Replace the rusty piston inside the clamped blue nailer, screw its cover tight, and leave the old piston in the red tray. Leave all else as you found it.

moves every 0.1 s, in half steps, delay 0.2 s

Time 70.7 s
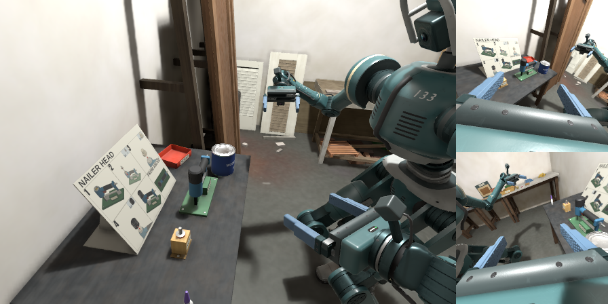C532 R557592477487528405402510516110e631609539 L543583339448522583585501553110e637606306

hold
R500504500 L500506500
R500518500e500518500 L500518500e500518500
R500536500e500536500 L500534500e500536500
R500548500e500546498 L500548500e500546500
R500552500e503546497 L500552500e501546502
R500546500e502542499 L500548500e501544502
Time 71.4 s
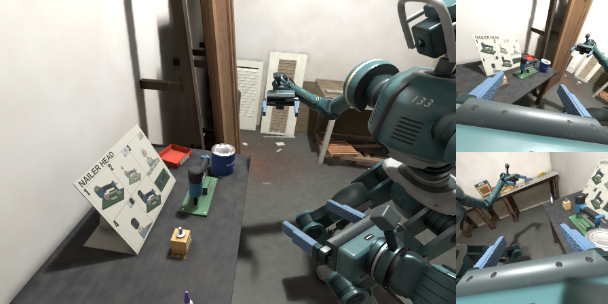C532 R556598477487528405402510516110e631612539 L543589339448522583585501553110e638610306

R500540500e500540500 L500542500e500540500
R500538500e500540502 L500538500e500538498
R500530500e495538503 L500530500e497536497
R500514500e495522505 Le495522497
hold
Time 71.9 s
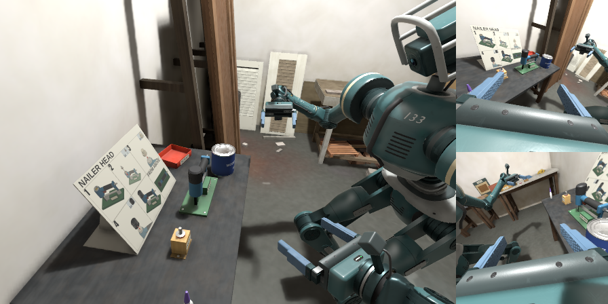C532 R557610477487528405402510516110e631624539 L543601339448522583585501553110e638622306

hold
hold
hold
hold
B505503496
B516508488
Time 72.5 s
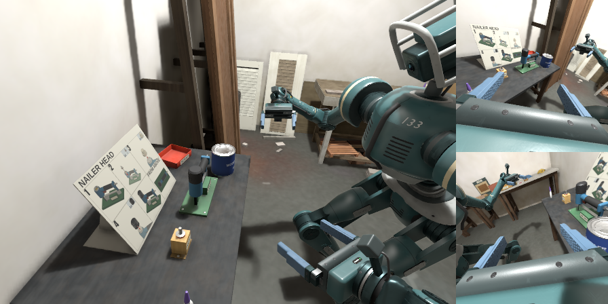C532 R557610477487528405402510516110e631627539 L543601339448522583585501553110e637625306

B528514478
B539520469
B547524463
B552526459
B555527457
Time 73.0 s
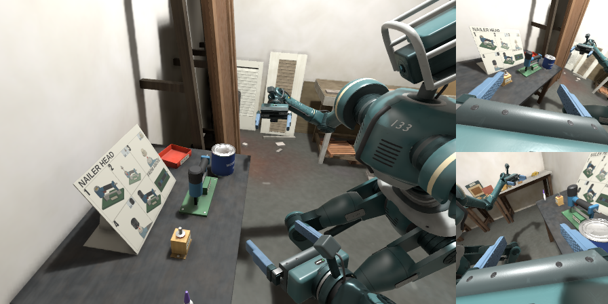C532 R549610475480528406403510523110e628627533 L525601338454522586588501547110e621625299

B555527456
B553526458
B548523463
B539519469
B528514477
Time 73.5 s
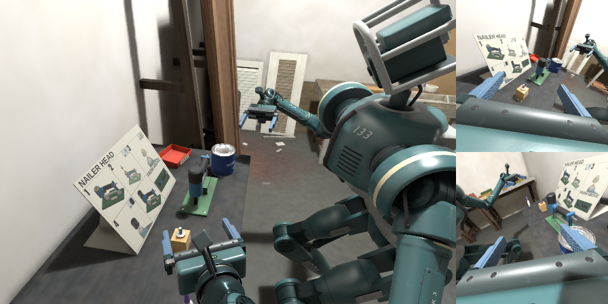C532 R531611472466528410408510538110e619627517 L486602341469522592595501532110e574625288

B517509486
hold
hold
hold
hold
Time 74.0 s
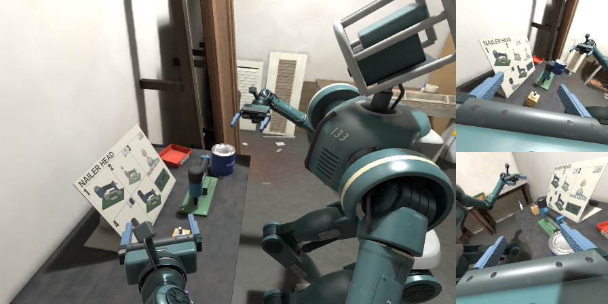C532 R524611472460528412411510544110e614627510 L472602344475522594597501526110e552625285

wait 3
L498500500500500502500
L494502501497498503500
L487506501492494506500
L484508500489492512500
L478508499486492515500
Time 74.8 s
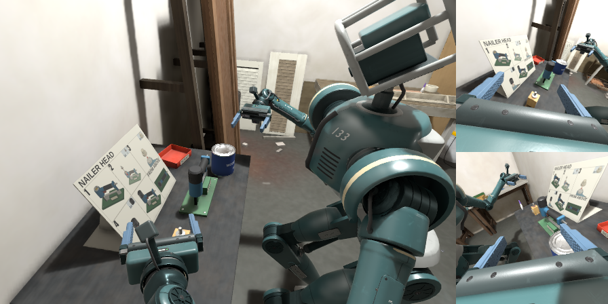C532 R525611472460528412411510544110e614627511 L472602344473522594596502527110e552625285

L472508497483490519500
L466508496480488522500
L462508495475486527500
L459504492472484532500
L456500487469484536500
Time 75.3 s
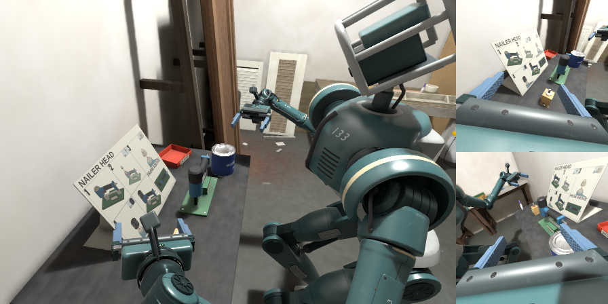C532 R525611472460528412411510544110e614627511 L465604343461530587592521534110e551623285

L452496485466484541500e494484490
L450488484463484545500
L451478482457486550500
L453468481454486555500e493484494
L457456484451488558500e494482492
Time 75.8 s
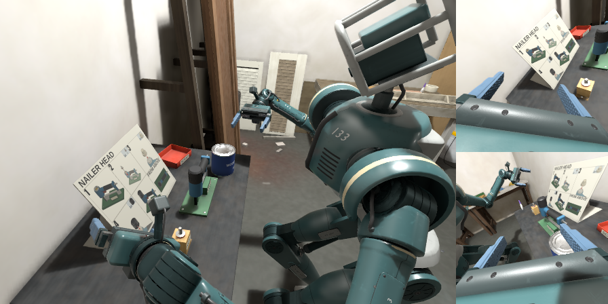C532 R525611472460528412411510544110e614627511 L452603340437536569572561533110e550620283

L460442486450488564500e494482492
L467426492447490568500e491484494
L476412498447490570500e488484497
L484398508446492573500e486482499
L497390520447494578500e484480498
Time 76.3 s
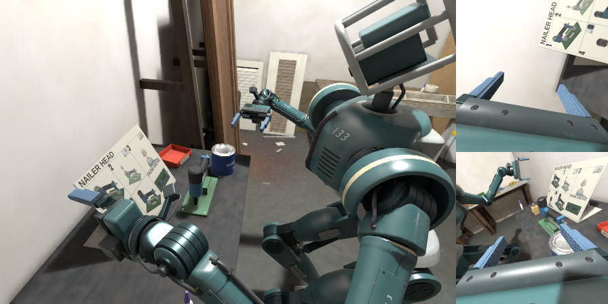C532 R525611472460528412411510544110e614627511 L441589336413520546522597500110e547616281

L513382534444496581500e484480498
L530380548443498583500e481480502
L545386562441500585500e481480504
L563398574438500586500e481478504
L577416584438500586500e484478500
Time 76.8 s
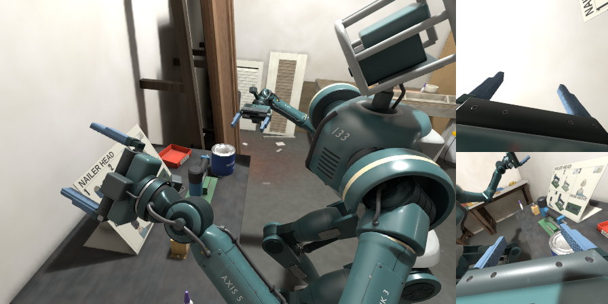C532 R525611472460528412411510544110e614627511 L442559343412476542456575450110e543610281

L587436591437502586500
L592460596433504585500
L595484594433504583500
L597510595433506583500e488476499
L588534587432506580500e487478501
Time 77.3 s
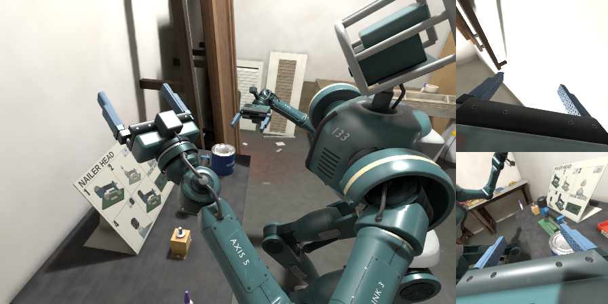C532 R525611472460528412411510544110e614627511 L463539367446450567429485431110e538604282

L578554578430506578500e487476501
L565570565433506575500e490474500
L552584551433504573500e492474500
L537592535432504570500e491478502
L522594522433504566500
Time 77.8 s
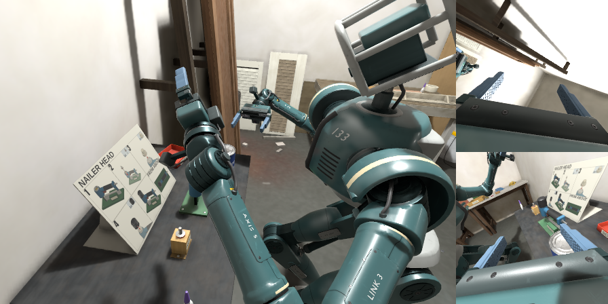C532 R525610472460528412411510544110e614627511 L486550389480477595470409472110e534597282

L504592507436502561500
L493588494437500557500
L484580482440500554500e496478499
L475570474443500548500e496484499
L469560466447498543500e496484501
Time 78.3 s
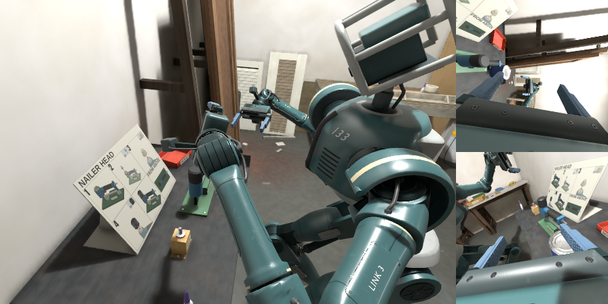C532 R525611472460528412411510544110e614627511 L490575394481527594528410532110e533590281

L466548461449496541500
L465536459454494538500
L465530457457494533500
L467522459463494528500
L470514462465494525500
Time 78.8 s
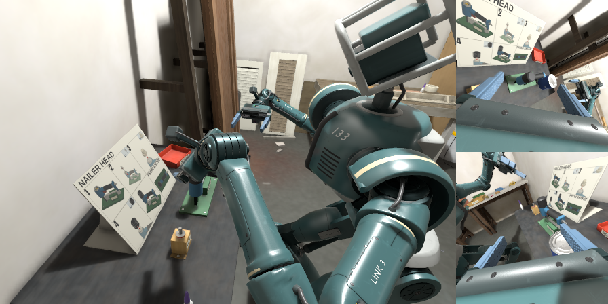C532 R525611472460528412411510544110e614627511 L482590385461558572556453568110e532585281

L475508465470496522500
L479504468475496519500
L482502473480496514500
L486500480485496511500
L491500488490496508500
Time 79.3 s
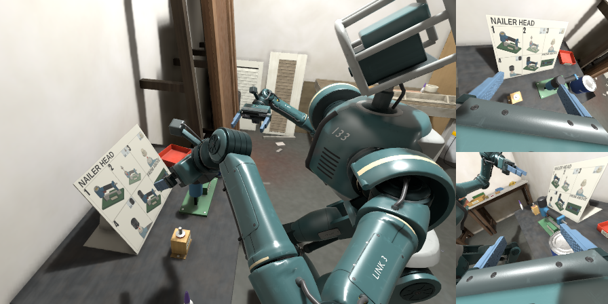C532 R525611472460528412411510544110e614627511 L474593374444566550559490580110e532582281

L496500493
L497500497498500501500
hold
hold
hold
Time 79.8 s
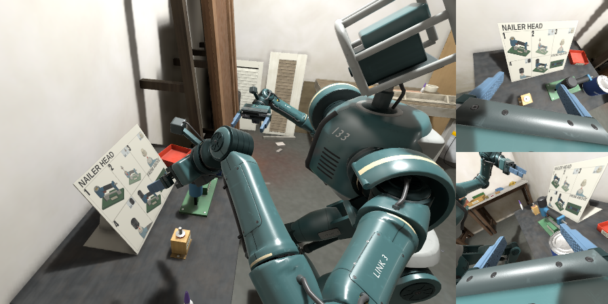C532 R525611472460528412411510544110e614627511 L472593371439566543558500582110e532581281

L503502515492510506466
L505506530480524516500
L507510549461542528500
L506510561448556537500
L507512565440566543500
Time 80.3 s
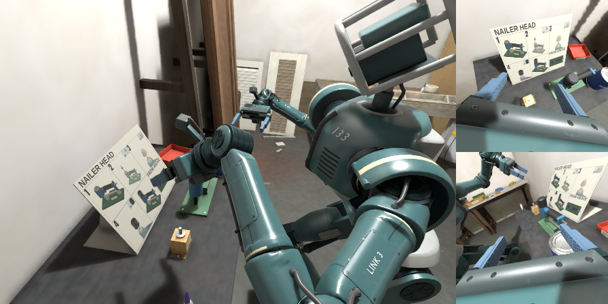C532 R525611472460528412411510544110e614627511 L473594376439566543567514573093e530581283

Re502500500 L508514562436570544500e466476541
L509514556435572542500
L508512551434570536500
L509516547433570523500
L510516544433570513500
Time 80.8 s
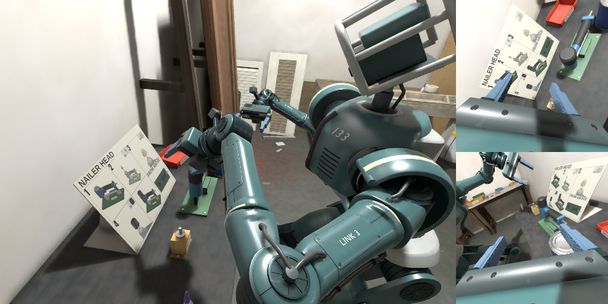C532 R525611472460528412411510544110e614627511 L475598392440568542575566499076e520577295

L511518540435570505500
L512518538439570498500
L512518538444572493500
L512518538449574490500
L514518538452576487500
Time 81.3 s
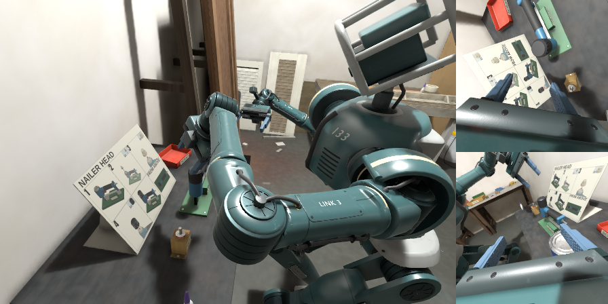C532 R525611472460528412411510544110e614627511 L477602403460587529543545422076e512567312

L514520538457576482500
L513524540462576477500
L514528538469572476500
L511526531478558480500
L508522520487540487500
